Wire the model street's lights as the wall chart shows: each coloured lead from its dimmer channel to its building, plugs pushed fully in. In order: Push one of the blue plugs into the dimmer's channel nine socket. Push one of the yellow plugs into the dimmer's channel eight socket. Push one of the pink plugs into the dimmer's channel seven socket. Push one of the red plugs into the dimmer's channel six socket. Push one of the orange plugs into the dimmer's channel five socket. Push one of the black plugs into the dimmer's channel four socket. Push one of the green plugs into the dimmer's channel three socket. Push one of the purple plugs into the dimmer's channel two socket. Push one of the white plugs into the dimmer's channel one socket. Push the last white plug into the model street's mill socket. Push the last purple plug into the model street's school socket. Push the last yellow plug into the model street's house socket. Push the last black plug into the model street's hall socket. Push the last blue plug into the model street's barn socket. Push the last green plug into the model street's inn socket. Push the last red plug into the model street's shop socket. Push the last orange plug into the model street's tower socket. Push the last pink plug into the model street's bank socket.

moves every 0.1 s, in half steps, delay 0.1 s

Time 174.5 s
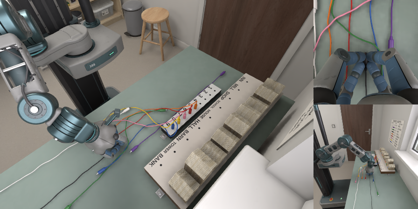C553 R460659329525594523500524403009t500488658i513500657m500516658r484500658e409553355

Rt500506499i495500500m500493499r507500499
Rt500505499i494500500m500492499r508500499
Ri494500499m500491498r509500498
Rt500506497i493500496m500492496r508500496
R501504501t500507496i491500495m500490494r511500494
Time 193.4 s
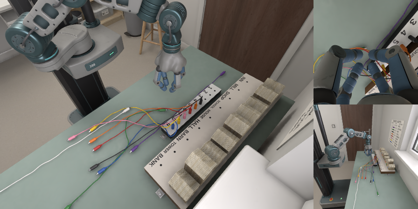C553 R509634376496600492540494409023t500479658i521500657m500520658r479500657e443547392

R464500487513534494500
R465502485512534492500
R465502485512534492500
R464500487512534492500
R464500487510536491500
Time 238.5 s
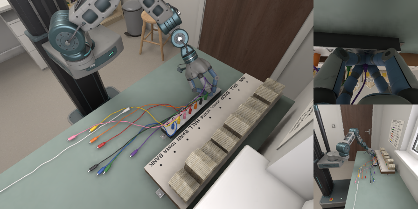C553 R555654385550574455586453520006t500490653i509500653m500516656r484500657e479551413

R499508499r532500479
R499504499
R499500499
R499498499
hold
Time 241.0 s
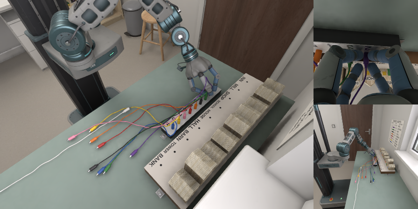C553 R555651384549575456587454520016t500482655i517500655m500517654r481500655e478549412

R491468508t500495502m500507503
R484458515
R476450521
R470452527501506501500t500501499i497500499m500498499r503500499
R470462532505514506500t500506498i489500496m500490496r510500496
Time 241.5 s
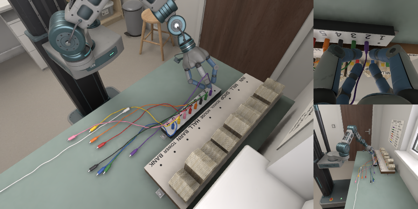C553 R550639389549575455587454518027t500477657i522500657m500523657r477500657e470540413

R466474533509522510500t500502499i496500498m500496498r504500498
R456478526513530512500t500506497i490500495m500490495r510500495
R446482511515532514500t500499500i500500501m500501500r500500501
R438490491516532512500t500504499i493500498m500494498r507500498
R433498476516532512500t500507497i489500494m500489495r511500494
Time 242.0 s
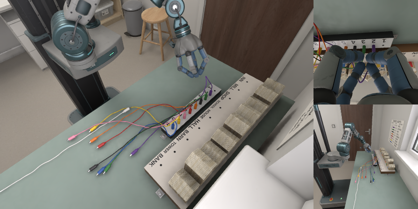C553 R537634393530584455592463491014t500482655i513500654m500515653r486500654e465534414

R431500471518532511500m500489495
R429500469519534510500t500494504i511500505m500509505r490500505
R429500469518534508500
R429500469518532508500t500494503i510500504
R429500472519532507500
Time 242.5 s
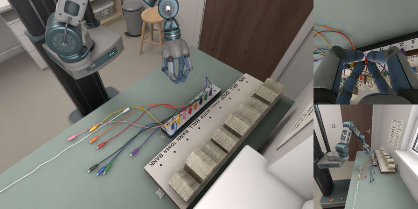C553 R517634385510593464587474458021t500480657i519500657m500519657r481500657e456530405

R429500469521532505500
R429500469520532504500r499500500
R429500469520532504500
R429500469520532501500
R429500469521532500500
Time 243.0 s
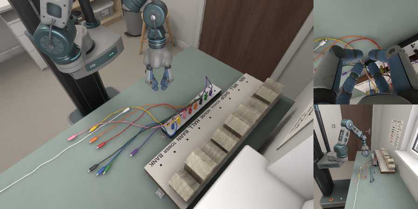C553 R498634378499598480571486431022t500479657i521500657m500521657r479500658e442526395

R428498470521530500500
R428498470520530498500
R428500470520532495500
R428500470520532495500
R428500470519532494500
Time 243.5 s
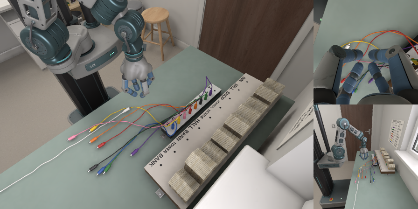C553 R478634370499600499547499412022t500479657i521500657m500521657r479500658e426523388

R428500470519530494500e433500479
R428500470517530492500
R427500469518532490500
R429502472518532490500
R438508475518530490500
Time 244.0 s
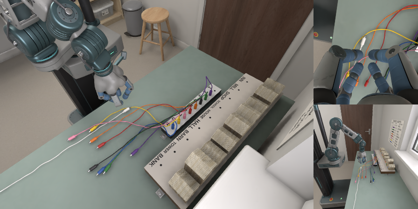C553 R459634363509599514520512403022t500479657i521500657m500521657r479500658e408522384

R453522483516530488500
R475536493513528488500
R496542501510524491500
R505538506507518493500
R507530505505512493500
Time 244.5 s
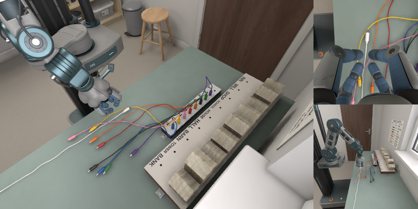C553 R453643362522595521498522403022t500479657i521500657m500521657r479500658e406525377

R504520504503508495500
R503516503503506497500
R503510503501504499500
R501504501
hold
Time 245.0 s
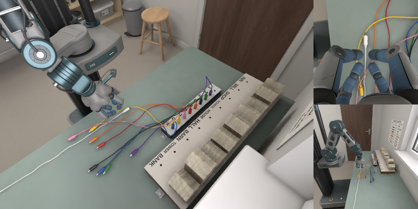C553 R454647363526594522494524403022t500479657i521500657m500521657r479500658e407527375

hold
R511510506
R523520517
R534530526
R538534530500502500500
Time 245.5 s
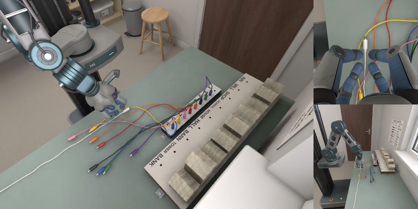C553 R459651366526594522494524403022t500479657i521500657m500521657r479500658e412528373

R534532526
R524526518
R512522511
R505518506
R503514503
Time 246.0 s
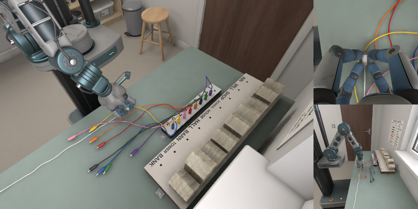C553 R464658370526594522493524403022t500479657i521500657m500521657r479500658e421532371

R501510501
hold
R500502500
Rt500504500i496500500m500495500r505500500
hold
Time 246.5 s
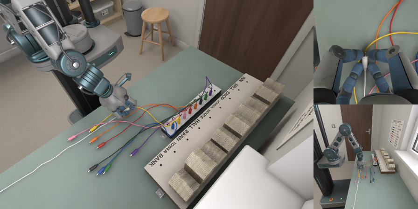C553 R465659370526594522493524403021t500480657i520500657m500520658r480500658e422533370

Rt500504500i496500500m500495500r505500500
Rt500505500i496500500m500495500r506500500
Ri496500500m500494499
Rt500505500i496500500m500494499r507500499
Rt500505500i495500500m500493499r508500499
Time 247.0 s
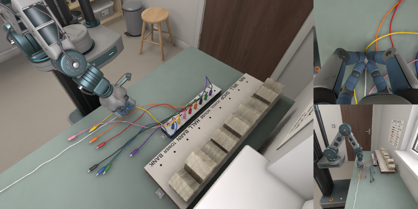C553 R465659370526594522493524403009t500487657i514500657m500515659r485500659e422533370

Rt500505500i495500500m500493499r508500498
Rt500505500i495500500m500492498r509500498
Rt500505500i494500500m500491498
Rt500504498i496500498m500492496r509500496
Rt500506497i492500496m500488495r513500494
Rt500507496i491500495m500488494
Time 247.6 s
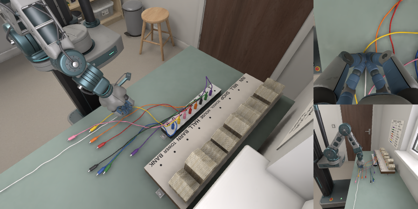C553 R464659370526594522493524403003t500491659i511500659m500513660r487500660e422532370

Rt500506497i492500496m500488495
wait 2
Ri493500496
Rt500505497
R501502501
R501498501
R501492501i494500496
R500484500t500504498i494500497
R500476500
R500472500i494500497
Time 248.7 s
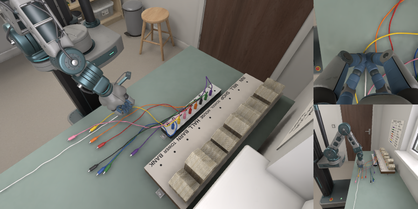C553 R465656370526594522493524403003t500491658i512500658m500513660r487500660e420530372

R500472500
R500482500
Ri495500497
Rt500503498
hold
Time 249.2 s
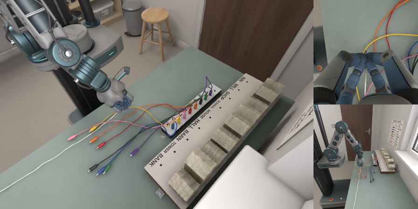C553 R465652370526594522493524403003t500491658i512500658m500513660r487500660e417528374

hold
Rt500503498
R501500501
hold
Ri496500497
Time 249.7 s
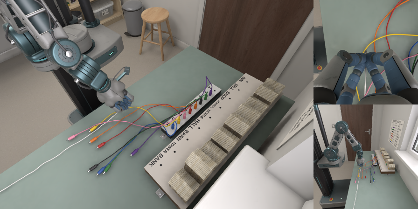C553 R465652371526594522493524403003t500490658i512500658m500513660r487500660e417528374

hold
Rt500503498
hold
R500490500499500499500i496500498
R500472500497500497500
R515464508495500494500
R541466519492502491500
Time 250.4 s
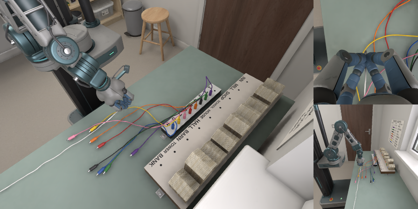C553 R465648371528594520493523403003t500490657i512500657m500513660r487500660e414526378

R571476528491502490500t500502499e511494530
R587488535491502487500
R597494539491502487500
R601496541489502488500
R601496541488502487500i497500498
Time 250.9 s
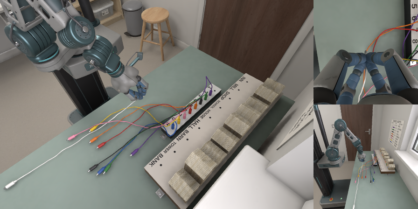C553 R487643379538592512494515401004t500490657i512500657m500513660r487500660e424525385

R598496541489504485500
R600496540490504485500
R601496541488502487500
R601496541488502487500
R601496541488502487500
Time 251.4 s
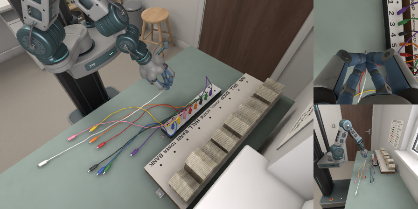C553 R514642390549587502493506400004t500490657i512500657m500513660r487500660e441528392

R600496540488502487500
R600496540488504487500
R600498540488504487500e563532540
R600498540487502488500
R587504532489502491500
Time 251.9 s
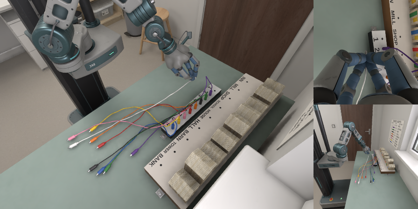C553 R542641401558581492490497401004t500490657i512500657m500513660r487500660e459535403

R569518514492502491500
R546528497
R523530487
R514530485
R509528486
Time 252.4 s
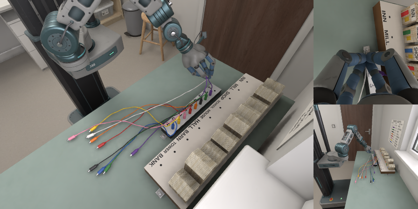C553 R556647403562578488489493401004t500490657i512500657m500513660r487500660e470542406

R508524488
R506518492500500497500
R503512495502498496500
R502506496502498496500
R500506494502498496500t500500499i498500499m500490495r510500495
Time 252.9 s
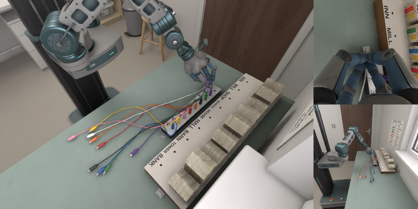C553 R558651401564576489490494401004t500490657i512500657m500513660r487500660e472545405

R500506494503496497500t500494500i504500500m500497497r504500497
R499506496503496497500t500488500i511500500m500504497r496500497
R500508494503496495500t500487501i512500501m500506498r493500498
R500510494506494492500t500493500i508500501m500507498r493500498
R497510494509490486500i502500500m500507499r493500499
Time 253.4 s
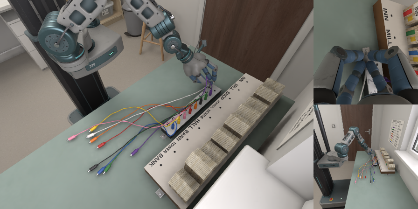C553 R558652400568573493493497400019t500477658i522500657m500516657r484500657e471547402

R493510493512486481500t500501500i499500500r495500500
R493510493515484478500t500502500i498500500m500504501r499500501
R495512494517484477500i498500500r501500501
R496510496517482477500i498500500
R496508493517482477500t500501500m500499501
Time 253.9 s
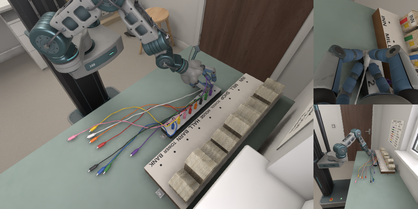C553 R558654399580559510506509401024t500479657i522500657m500521657r480500658e469554390

R496510493515484478500i499500500r501500500
R497508494512488484500t500501500i499500500m500499501
R499506499507492493500
R500506500504496499500t500504500i496500500m500502501r505500500
Rt500505500i495500500
